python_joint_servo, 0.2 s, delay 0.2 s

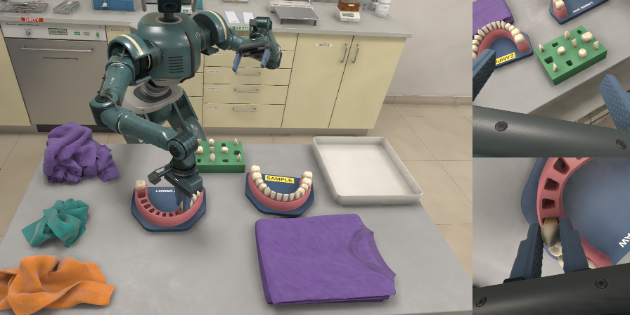R joints 87 52 -81 58 -96 95 101, 558 -450 78, 0 -2 -100, -100 7 0, 19. L joints 53 45 -21 136 -92 73 -17, 372 73 275, 36 -82 -44, -90 -18 -39, 110. Torso joints 317. Base. Camera 1112 -986 870, -45 64 -62, 77 63 8
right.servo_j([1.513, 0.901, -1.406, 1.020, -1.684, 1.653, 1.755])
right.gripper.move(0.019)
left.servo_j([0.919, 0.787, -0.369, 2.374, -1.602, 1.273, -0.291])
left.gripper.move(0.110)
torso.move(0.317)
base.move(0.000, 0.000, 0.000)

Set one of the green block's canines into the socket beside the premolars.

right.servo_j([1.489, 0.903, -1.408, 1.023, -1.685, 1.627, 1.755])
right.gripper.move(0.000)
